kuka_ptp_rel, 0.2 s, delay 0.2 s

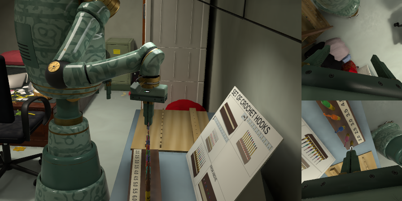R joints -43 12 66 128 100 -136 -23, 43 -518 159, 0 0 -100, -60 80 0, 1. L joints -7 3 -8 110 46 -125 53, 300 211 20, 0 0 -100, 0 100 0, 110. Torso joints 437. Base. Camera -597 -1326 566, 59 74 -31, 78 -62 2

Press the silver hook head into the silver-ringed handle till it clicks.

R: PTP_REL {A1 0.98, A2 -0.56, A3 -0.52, A4 -0.57, A5 -1.50, A6 0.27, A7 -1.03}
R: GRIP(0.3)
